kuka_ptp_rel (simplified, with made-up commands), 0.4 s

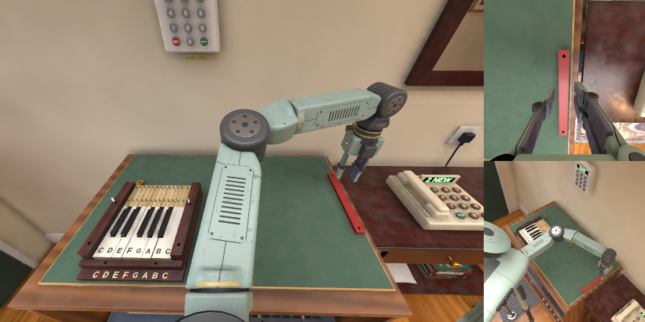R joints 23 108 91 75 72 94 -75, 505 -525 96, 0 0 -100, -41 -91 0, 34. Torso joints 616. Base. Camera 234 -34 516, 71 -31 -64, -40 -92 0

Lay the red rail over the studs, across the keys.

PTP_REL {A1 -0.14, A2 -0.37, A3 0.25, A4 0.28, A5 0.26, A6 -0.41, A7 0.22}
